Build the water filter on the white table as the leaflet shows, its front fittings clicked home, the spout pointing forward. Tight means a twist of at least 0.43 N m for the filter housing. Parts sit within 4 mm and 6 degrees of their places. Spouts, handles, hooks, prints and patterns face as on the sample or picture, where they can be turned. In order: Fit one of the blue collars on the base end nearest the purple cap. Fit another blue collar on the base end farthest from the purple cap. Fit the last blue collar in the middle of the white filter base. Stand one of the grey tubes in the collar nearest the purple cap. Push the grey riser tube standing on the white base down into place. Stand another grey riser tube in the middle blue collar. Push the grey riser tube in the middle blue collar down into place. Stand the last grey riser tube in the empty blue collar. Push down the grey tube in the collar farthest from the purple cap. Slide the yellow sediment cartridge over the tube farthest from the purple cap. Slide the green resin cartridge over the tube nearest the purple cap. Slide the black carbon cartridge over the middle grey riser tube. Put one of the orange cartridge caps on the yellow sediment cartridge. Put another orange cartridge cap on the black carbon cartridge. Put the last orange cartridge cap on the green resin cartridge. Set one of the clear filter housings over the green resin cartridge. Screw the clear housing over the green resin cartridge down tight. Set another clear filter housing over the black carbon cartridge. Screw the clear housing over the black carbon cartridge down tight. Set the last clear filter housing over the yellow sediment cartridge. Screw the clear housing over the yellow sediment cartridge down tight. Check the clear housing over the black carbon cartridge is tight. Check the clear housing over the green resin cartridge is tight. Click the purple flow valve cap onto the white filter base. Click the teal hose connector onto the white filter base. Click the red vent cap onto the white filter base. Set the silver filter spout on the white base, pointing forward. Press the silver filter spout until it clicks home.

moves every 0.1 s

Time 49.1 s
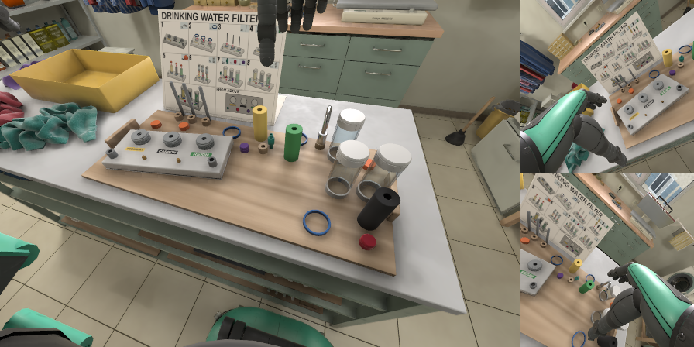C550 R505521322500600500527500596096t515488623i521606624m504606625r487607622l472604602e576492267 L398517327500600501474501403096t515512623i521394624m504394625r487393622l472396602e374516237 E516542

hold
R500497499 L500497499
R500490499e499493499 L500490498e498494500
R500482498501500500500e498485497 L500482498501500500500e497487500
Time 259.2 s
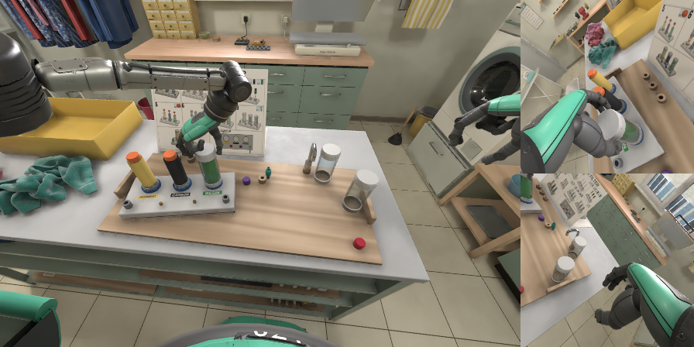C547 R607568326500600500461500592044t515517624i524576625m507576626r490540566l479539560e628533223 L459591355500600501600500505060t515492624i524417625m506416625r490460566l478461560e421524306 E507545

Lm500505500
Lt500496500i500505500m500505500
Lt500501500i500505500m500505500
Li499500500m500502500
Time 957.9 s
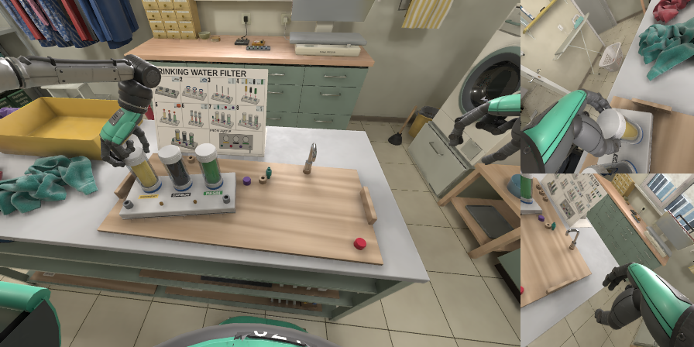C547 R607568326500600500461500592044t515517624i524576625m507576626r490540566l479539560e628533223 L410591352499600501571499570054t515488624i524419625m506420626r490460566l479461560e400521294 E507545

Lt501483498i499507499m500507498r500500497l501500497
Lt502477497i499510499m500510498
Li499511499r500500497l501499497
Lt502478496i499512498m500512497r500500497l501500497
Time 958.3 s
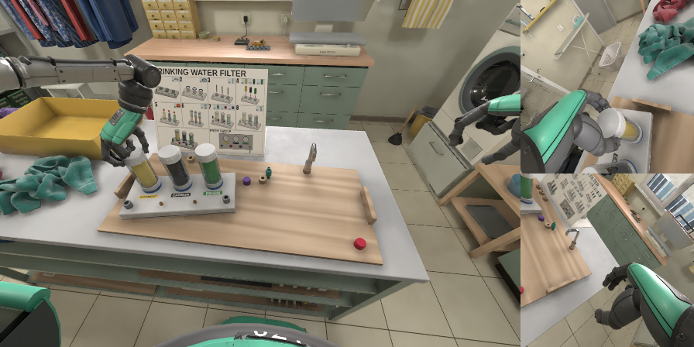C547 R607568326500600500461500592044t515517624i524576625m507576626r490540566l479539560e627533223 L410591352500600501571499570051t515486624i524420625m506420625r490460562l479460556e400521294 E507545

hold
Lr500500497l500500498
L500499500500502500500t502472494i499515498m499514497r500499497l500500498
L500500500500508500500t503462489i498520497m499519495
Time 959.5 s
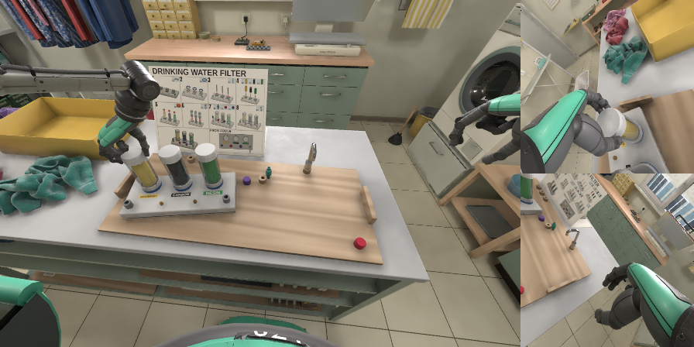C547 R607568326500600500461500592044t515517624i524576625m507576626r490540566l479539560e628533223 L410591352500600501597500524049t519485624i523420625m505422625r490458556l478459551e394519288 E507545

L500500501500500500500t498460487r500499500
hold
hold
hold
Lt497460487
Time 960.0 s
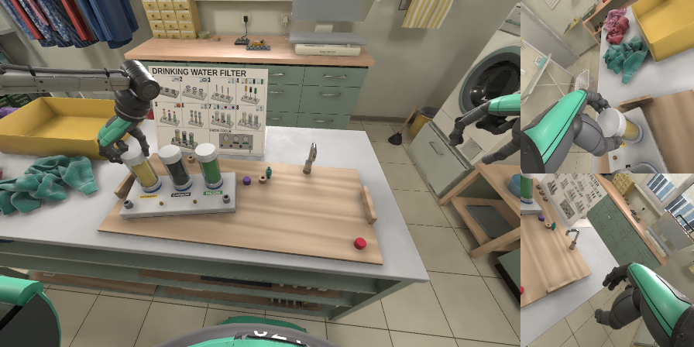C547 R607568326500600500461500592044t515517624i524576625m507576626r490540566l479539560e628533223 L410591352500600501596500527049t518485624i523420625m505422625r490457556l478459551e394519288 E507545

hold
L500501501500503500500
L500501500500506500500
L500501500500508500500
L500502501500509500500t496460487
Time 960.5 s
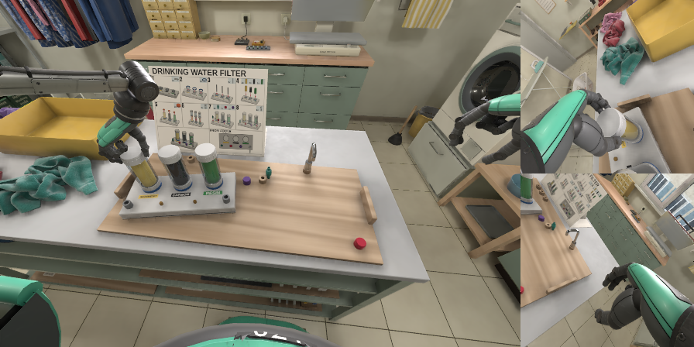C547 R607568326500600500461500592044t515517624i524576625m507576626r490540566l479539560e627533223 L410591351500600501598500521049t518485624i523420625m505422625r490457556l478459551e393519287 E507545

L500502501500509500500
L500502501500510500500
L500502501500508500500t494460487
hold
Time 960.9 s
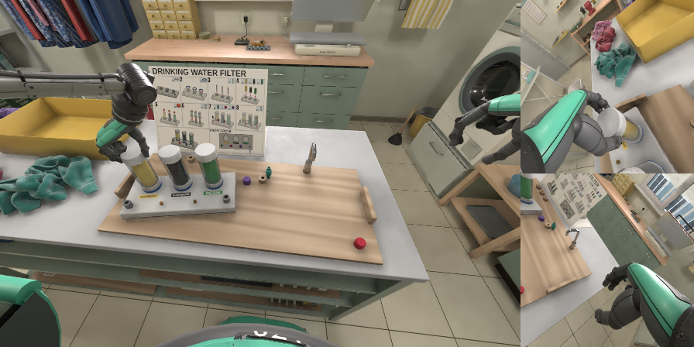C547 R607568326500600500461500592044t515517624i524576625m507576626r490540566l479539560e627533223 L410591352500600502599500511049t519485624i523420625m505422625r490457556l478459551e391519286 E507545

hold
L500500501500500500500t492460487m502519495
hold
hold
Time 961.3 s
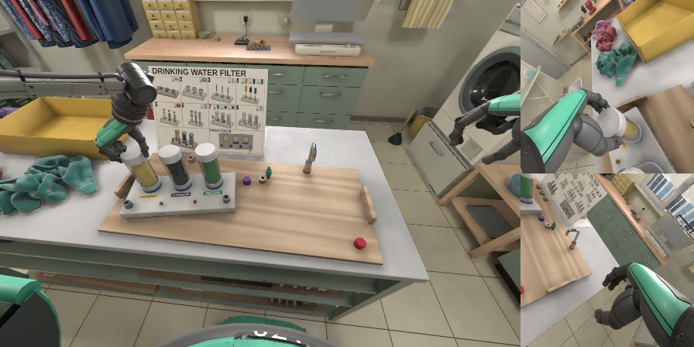C547 R607568326500600500461500592044t515517624i524576625m507576626r490540566l479539560e628533223 L410591351500600502599500512049t519485624i523420625m505422625r490457556l478459551e391519285 E507545

Lt491460487
L500500500500500500500
hold
Lt490460487
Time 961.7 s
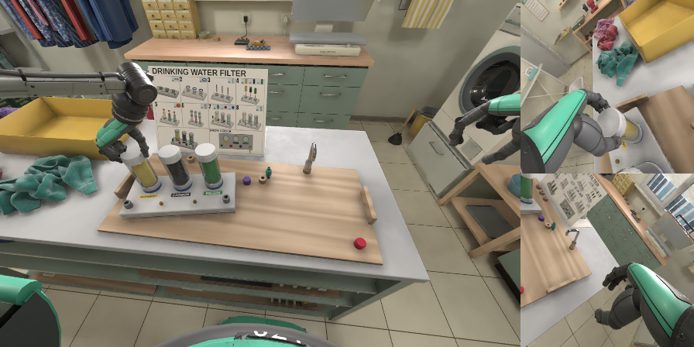C547 R607568326500600500461500592044t515517624i524576625m507576626r490540566l479539560e628533223 L410591351500600502599500514049t518485624i523420625m506422625r490457556l478459551e392519286 E507545

hold
Lt496464489i499521496m500518495
Lt495483497i500509499m501508498
Lt500501500i500499500m501500500
Lm500499500
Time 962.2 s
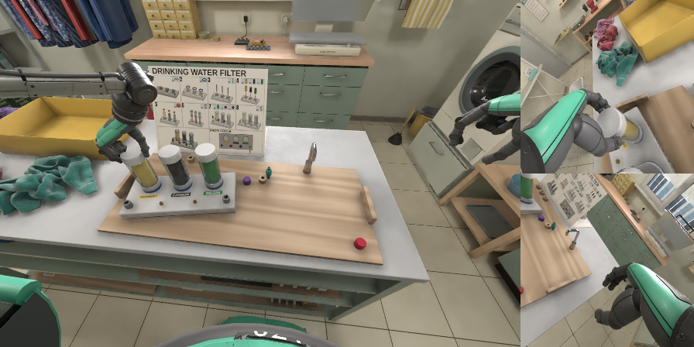C547 R607568326500600500461500592044t515517624i524576625m507576626r490540566l479539560e628533223 L410591351500600501599500514052t519487625i523418625m506421625r490457556l478459551e392519286 E507545

Lt499501500i500498500m500498500
Lt498501500i500498500m500498500
Lt498503500i500496500m500496500
Lt497510499i500491500m501490500r500501502l500500503
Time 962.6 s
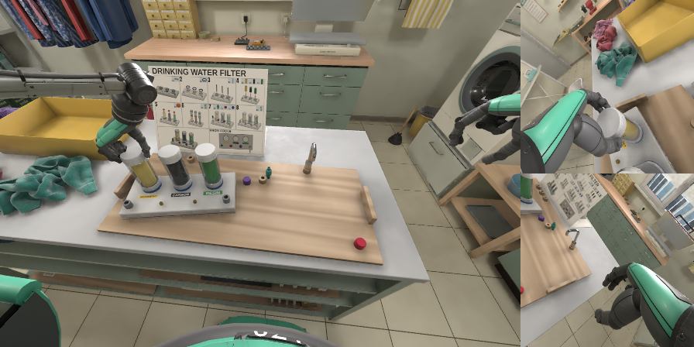C547 R607568326500600500461500592044t515517624i524576625m507576626r490540566l479539560e628533223 L410591351500600501599500513058t518489625i523415625m505417625r490457556l478459551e391519285 E507545

Lt498509500r500502506l500501503
Lt498505500i501496500m501495500r500501504l501502506
L500499500i501501500
L500489500500503500500i501503500m500501500r500502503l500500503
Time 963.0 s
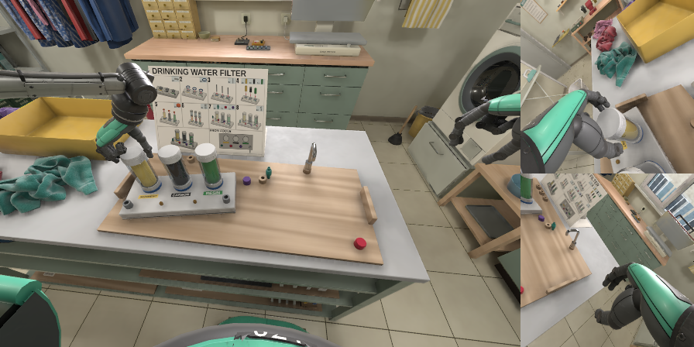C547 R607568326500600500461500592044t515517624i524576625m507576626r490540566l479539560e628533223 L410591351500600501599500512071t516496624i524410625m506410625r490459561l479461557e391519285 E507545

L500475501500505500500i500502500r500502504l500500502
L501474501500507500500l500500502
L502484500500512500500
L503491500499516501500r500499501
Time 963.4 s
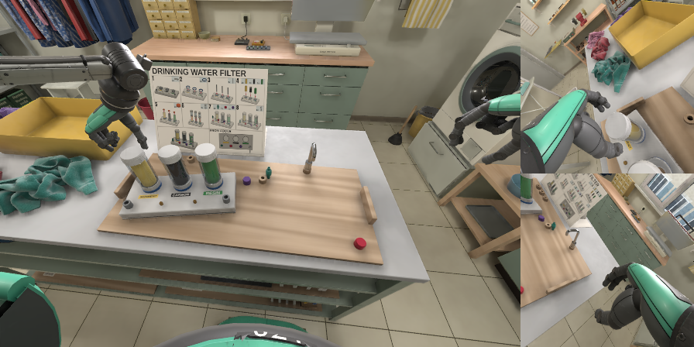C547 R607568326500600500461500592044t515517624i524576625m507576626r490540566l479539560e627533223 L411582352500600501600500497070t515496624i524411625m506411625r490461565l478461559e389517282 E507545

L505493500500517501500r500499501
L507494500500518500500
L508494501500518499500
L509495501500518500500
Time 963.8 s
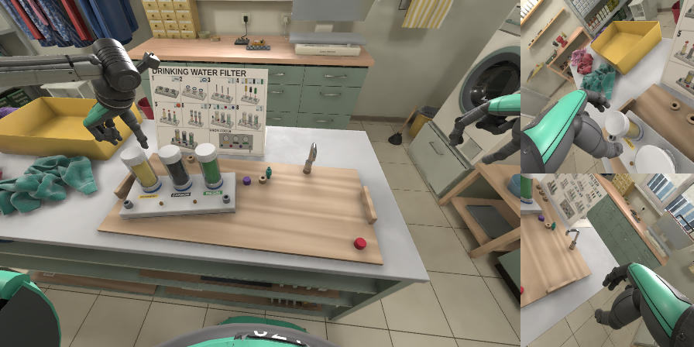C547 R607568326500600500461500592044t515517624i524576625m507576626r490540566l479539560e628533223 L414579352500600501596500471070t515496624i524411625m506411625r490460566l478460559e386518278 E507545

L509496500500518500500
L509497500500518500500
L509498500500518500500
L510498501500518500500
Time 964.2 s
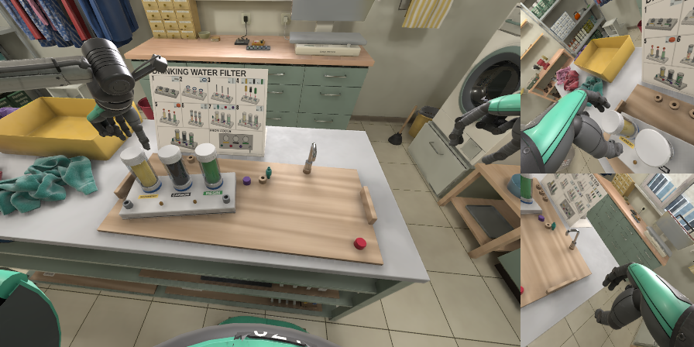C547 R607568326500600500461500592044t515517624i524576625m507576626r490540566l479539560e628533223 L418578352500600501584500446070t515496624i524411625m506411625r490460566l478460559e383520274 E507545

L510498501500518500500
L510499500500518500500e493512492
L509499500500518499500e493512491
L509499501500518499500
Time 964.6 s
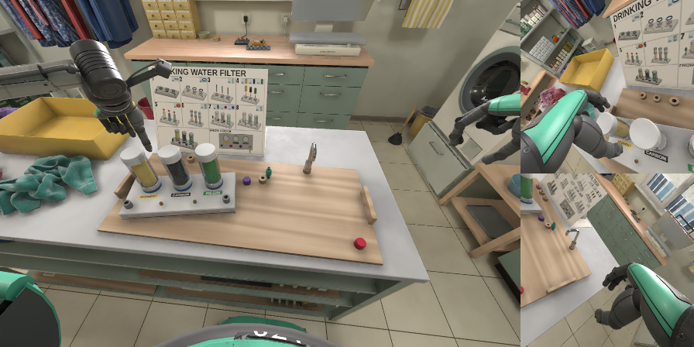C547 R607568326500600500461500592044t515517624i524576625m507576626r490540566l479539560e628533223 L422578352500600500566500425070t515496624i524411625m506411625r490460566l478460559e380523271 E507545

L510498501500518500500
L509499500500518500500
L509500500500518500500
L510500500500518500500
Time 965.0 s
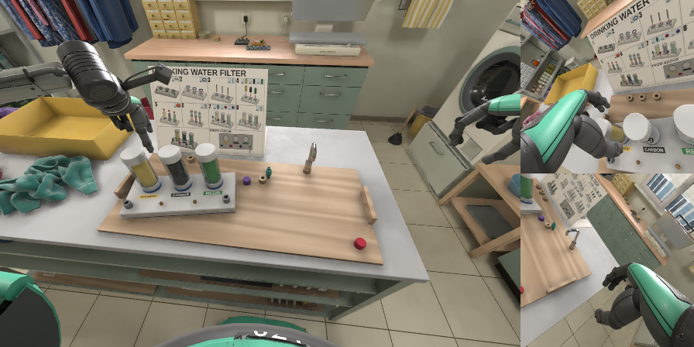C547 R607568326500600500461500592044t515517624i524576625m507576626r490540566l479539560e628533223 L426578353500600500543500410070t515496624i524411625m506411625r490460566l478460559e378525268 E507545

L510500501500518499500
L509501501500518499500
L509502501501518500500
L510502500501518500500
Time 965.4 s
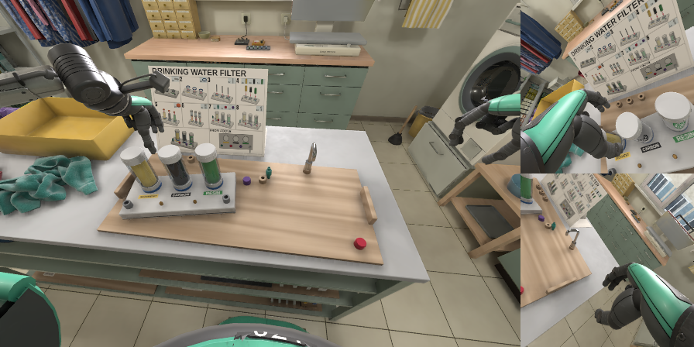C547 R607568326500600500461500592044t515517624i524576625m507576626r490540566l479539560e628533223 L430578353500600500517501401070t515496624i524411625m506411625r490460566l478460559e377527265 E507545

L509503500500518499500
L508504500500518499500
L507505501500518500500
L505506501500517500500
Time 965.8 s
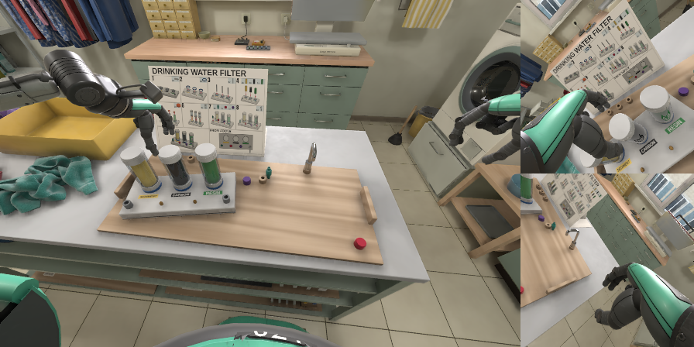C547 R607568326500600500461500592044t515517624i524576625m507576626r490540566l479539560e628533223 L434580354500600500489500401070t515496624i524411625m506411625r490460566l478460559e376529264 E507545

L504507500500516500500
L502506500500513500500
L501505500500509500500
L500502499500505499500
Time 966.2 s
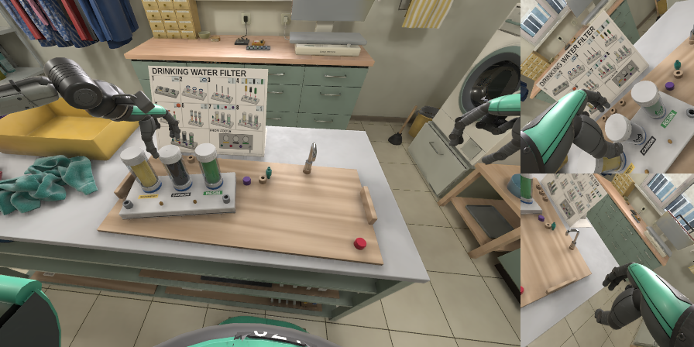C547 R607568326500600500461500592044t515517624i524576625m507576626r490540566l479539560e628533223 L435583354500600500472500404070t515496624i524411625m506411625r490460566l478460559e376530263 E507545

hold
L500500500
hold
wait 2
L500508500
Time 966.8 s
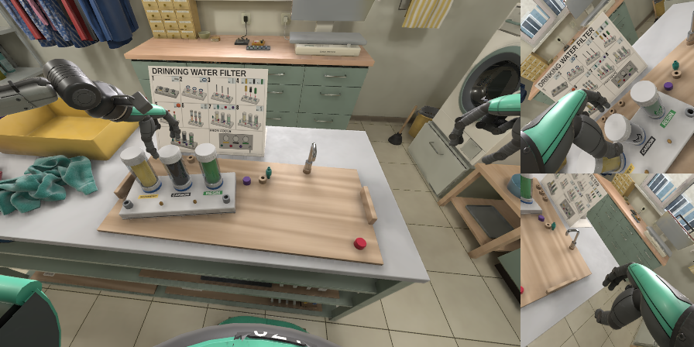C547 R607568326500600500461500592044t515517624i524576625m507576626r490540566l479539560e628533223 L435583354500600500472500404070t515496624i524411625m506411625r490460566l478460559e376530263 E507545

L500516500
L500520500500500501500e502500502
L500518500501500501500e502499502
L500510500
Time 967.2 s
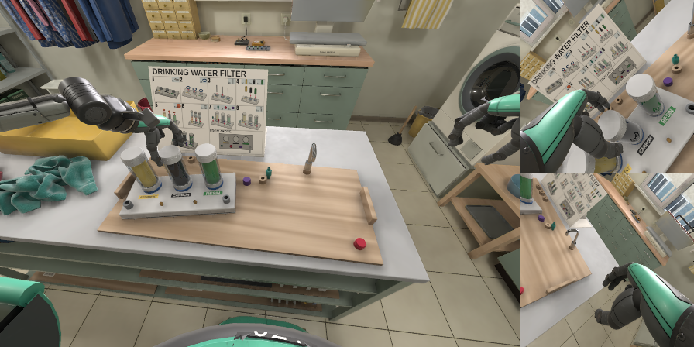C547 R607568326500600500461500592044t515517624i524576625m507576626r490540566l479539560e628533223 L435591354499600501472500404070t515496624i524411625m506411625r490460566l478460559e376530264 E507545

L500504499
hold
Lt500497500i500503500m500503500
L500499500t500495500i500505500m500505500
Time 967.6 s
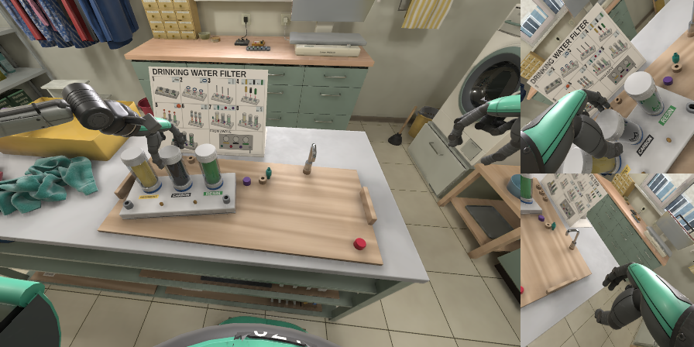C547 R607568326500600500461500592044t515517624i524576625m507576626r490540566l479539560e628533223 L435592354499600501472501404069t515495624i524412625m506411625r490460566l478460559e376531264 E507545

Li500505500m500505500
Lt499495500i500505500m500505500
Lt499496500i500505500m500505500
Lt500496500i500505500m500505500
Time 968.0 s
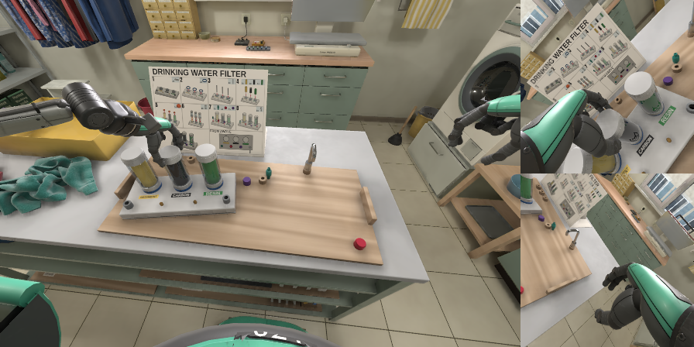C547 R607568326500600500461500592044t515517624i524576625m507576626r490540566l479539560e628533223 L435592354499600501472501404057t515490624i524418625m506418625r490460566l478460559e376531264 E507545

Lt500496500i500505500m500505500
Lt500501500i500501500m500501500
Lt501486498i499506499m500507498r500500499l501500499
Lt502470494i499514498m500514496r500500497l501500498
Lt503459489i498520496m499519494
Lt503461489r500500497l501500497
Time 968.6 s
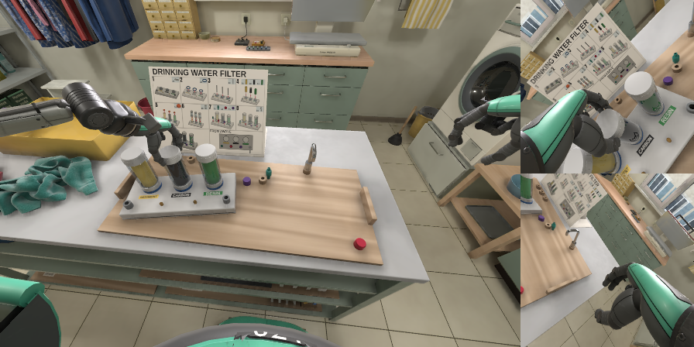C547 R607568326500600500461500592044t515517624i524576625m507576626r490540566l479539560e628533223 L435592354499600501472501404050t515486624i524421625m506421625r490460563l479460557e376531264 E507545

Lt503460488i498522496m499522494r500500497
Ll500500498
Lr500500497l500500498
L500500500500501500500
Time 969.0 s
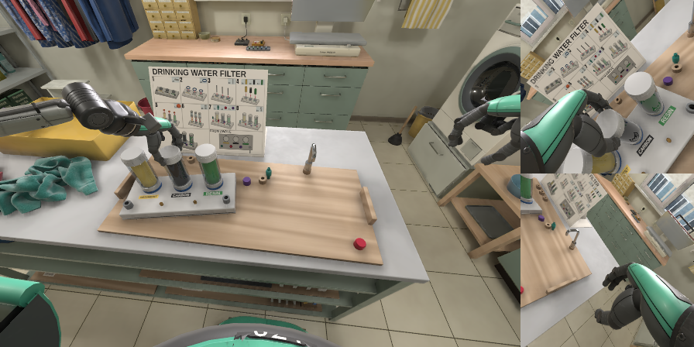C547 R607568326500600500461500592044t515517624i524576625m507576626r490540566l479539560e628533223 L435592354499600501472501404050t515486624i524421625m505421625r490460560l479460554e376531264 E507545

L500500500500505500500r500499497l500499498
L500499500500509500500
L500499500500511500500
L500500500500511500500t501460488m501520494r500499498l500499498
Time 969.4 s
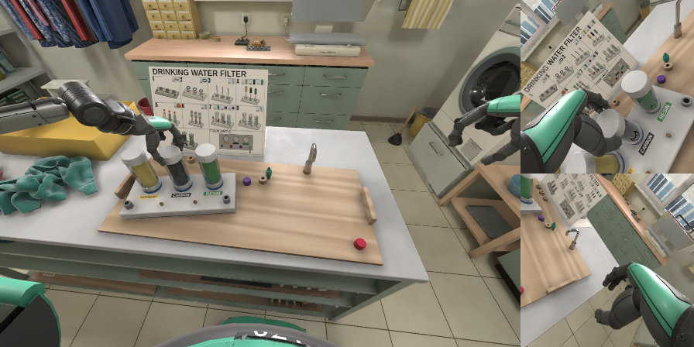C547 R607568326500600500461500592044t515517624i524576625m507576626r490540566l479539560e628533223 L435592354499600501460500408049t519486624i523421625m504422625r490459558l478459553e376531263 E507545

L501500500500507500500
Lt496460487r500499499
hold
Lt494459487r499498499
L501499499500502500500
L501499499500506500500
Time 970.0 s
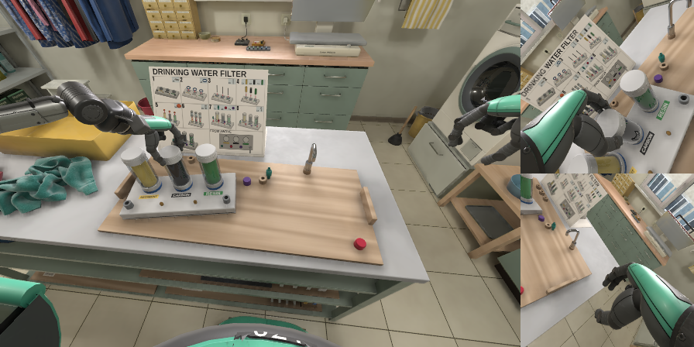C547 R607568326500600500461500592044t515517624i524576625m507576626r490540566l479539560e628533223 L434592354499600501457500410049t520486624i523421625m504422625r490457556l478458551e376531263 E507545

L501500499500510500500t493460487
L502500499500508500500
Lt490460487
hold
Lt488460487m502519494
Lt496470493i500517497m501514496
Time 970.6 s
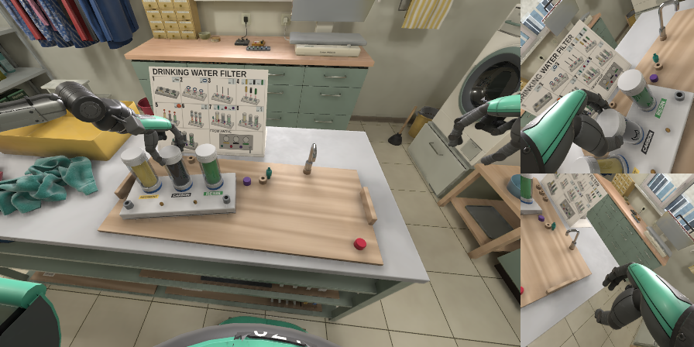C547 R607568326500600500461500592044t515517624i524576625m507576626r490540566l479539560e628533223 L434592354499600501450500413049t521486624i522421625m504423625r490457556l478458551e376531263 E507545

Lt496489499i500506500m501505499
Lt500501500i500499500m500499500
Lt499501500i500499500
Lt499501500i500498500m500498500
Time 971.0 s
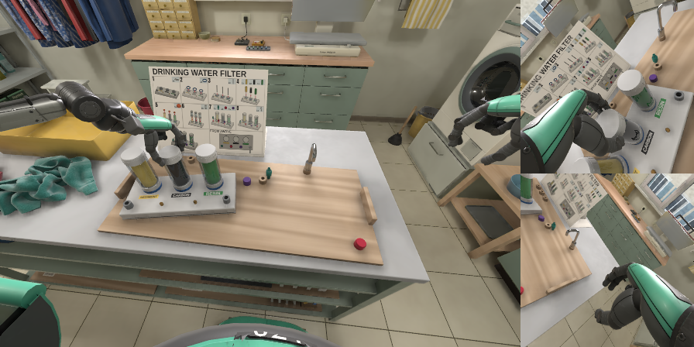C547 R607568326500600500461500592044t515517624i524576625m507576626r490540566l479539560e628533223 L435592354499600501449500414053t522488624i522419626m503421625r490457556l478458551e376531263 E507545

Lt499501500i500498500m500497500
Lt498506500i500495500m501494500r500501501l500501501
Lt495511500i501490500m502488500r500501502
Lt495507500i501492500m502491500r500502506l501502505
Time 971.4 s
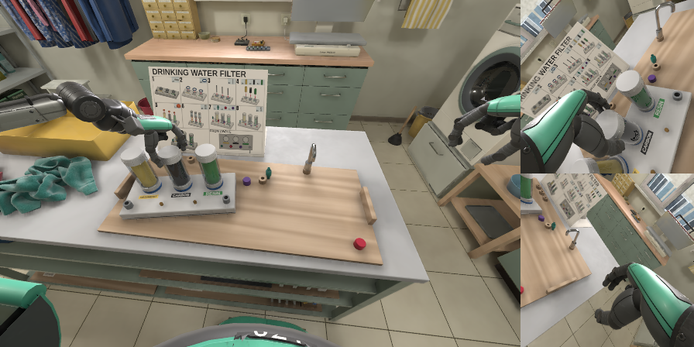C547 R607568326500600500461500592044t515517624i524576625m507576626r490540566l479539560e628533223 L435592354499600501448500414069t519496625i523412626m505412626r490458557l478459552e376531264 E507545

L499499500t496502500i501497500m502496500r500501504l501501504
L499497500t497499500r501503504l501502504
L499484500t498498500r500501505l501500504
L502472500
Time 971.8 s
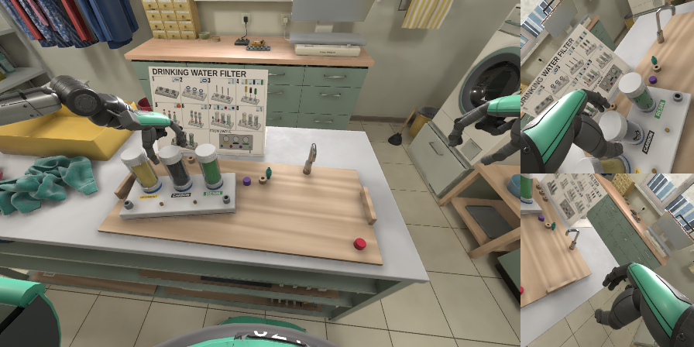C547 R607568326500600500461500592044t515517624i524576625m507576626r490540566l479539560e628533223 L435587354499600501449500414070t515496625i524411626m506411626r490460564l479461558e376531263 E507545

L513470500500499500500
L525475501500498500500l500500501
L536485502499497500500r500500501
L542493502499497500500
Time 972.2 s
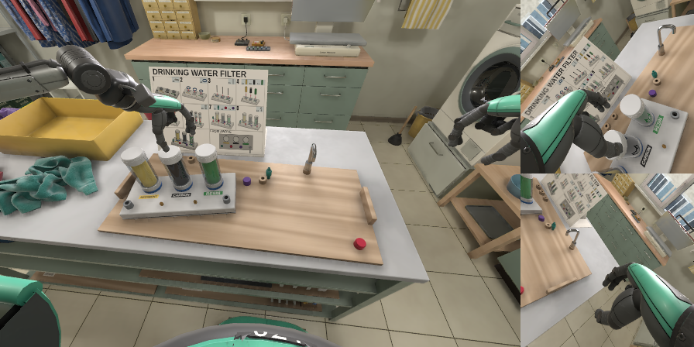C547 R607568326500600500461500592044t515517624i524576625m507576626r490540566l479539560e628533223 L447579355500600500451500413069t515495625i524411626m506411626r490460566l479461559e379527268 E507545

L540502502500497500500
L533508501500497499500
L522512500500498499500
L511513500500498500500e507496509
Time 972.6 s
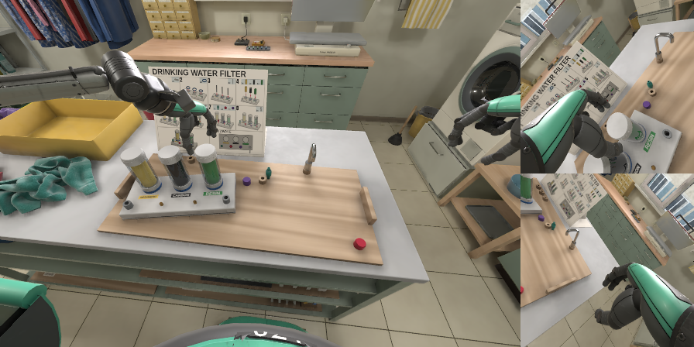C547 R607568326500600500461500592044t515517624i524576625m507576626r490540566l479539560e627533223 L459582355500600500455500411069t515495625i524411626m506411626r490460566l479461559e384524277 E507545

L504508500
L501503500
hold
hold
hold
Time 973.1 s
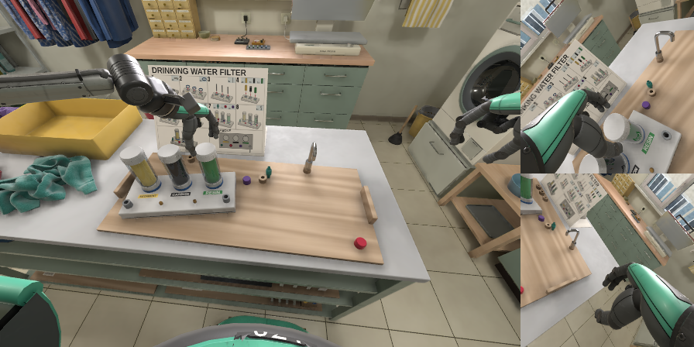C547 R607567326500600500461500592044t515517624i524576625m507576626r490540566l479539560e628533223 L460583355500600500455500410069t515495625i524411626m506411626r490460566l479461559e385523278 E507545

hold
L499507500
L499515501
L499518501501500499500
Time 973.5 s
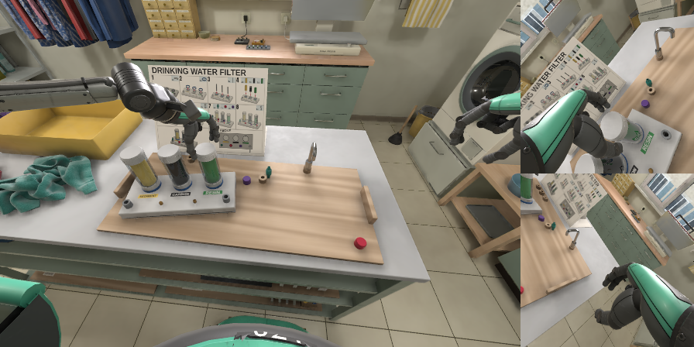C547 R607567326500600500461500592044t515517624i524576625m507576626r490540566l479539560e628533223 L460587355500600500455500411069t515495625i524411626m506411626r490460566l479461559e385523279 E507545

L499517501
L500510500
L500503500
hold
Lt500498500i500501500m500503500
Lt500496500i500504500m500505500
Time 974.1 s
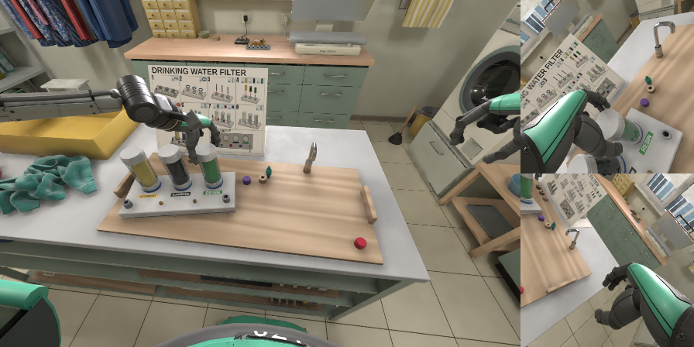C547 R607567326500600500461500592044t515517624i524576625m507576626r490540566l479539560e627533223 L459591355500600501455501411069t515495625i524411626m506411626r490460566l479461559e385525279 E507545

Lt500496500m500505500
Lt500496500i500504500m500505500
Lt500496500i500504500m500505500
Lt500496500i500504500m500505500
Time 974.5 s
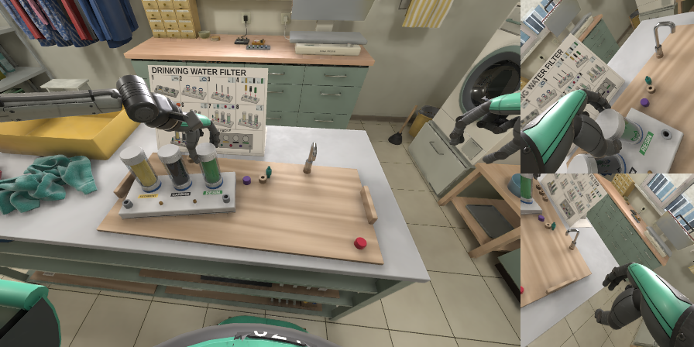C547 R607567326500600500461500592044t515517624i524576625m507576626r490540566l479539560e628533223 L459591355500600501455501411058t515490625i523416626m506418626r490460566l479461559e385525279 E507545

Lt500496500i500504500m500505500
Lt500496500i500504500m500500499
Lt500501500i500505500
Li500501500
Lt500486498i500506499m500509499r500500499l500500499
Lt502470494i499514498m500516497r500500497l500500497
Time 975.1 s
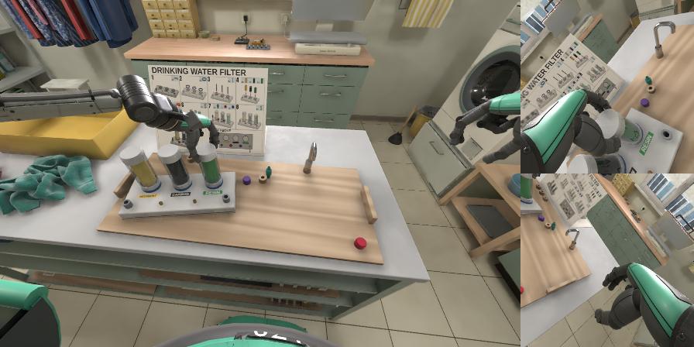C547 R607567326500600500461500592044t515517624i524576625m507576626r490540566l479539560e628533223 L459591356500600501455501411052t515487624i524421625m506420625r490460565l478461559e385525279 E507545

Lt503460489i498520496m500521495l501500497
Lr500500497
Lt503460488i498522496m500522494r500500497l501499498
Ll501499498
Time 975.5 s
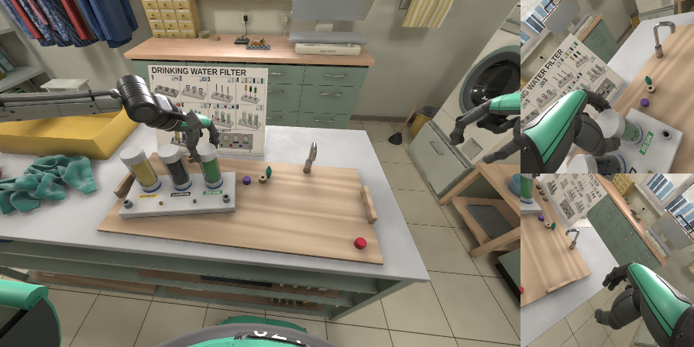C547 R607567326500600500461500592044t515517624i524576625m507576626r490540566l479539560e628533223 L459591356500600501455501411049t515485624i524422625m506420625r490460562l479460555e385525279 E507545

Lr500500497l500500498
Lr500499497l500500498
L500500499500504500500
L500500499500509500500r500499497l500499498
L500500500500512500500
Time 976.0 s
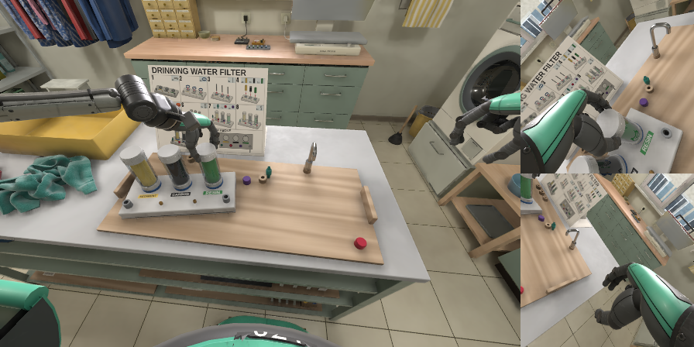C547 R607567326500600500461500592044t515517624i524576625m507576626r490540566l479539560e628533222 L459591356500600501450501413049t518485624i524422626m506421625r490459558l479460553e385525279 E507545

L501500499500512500500
Lt498460487i498521495r500499499l500499499
L501500498500503500500
Lt495460487m500519494l500499499
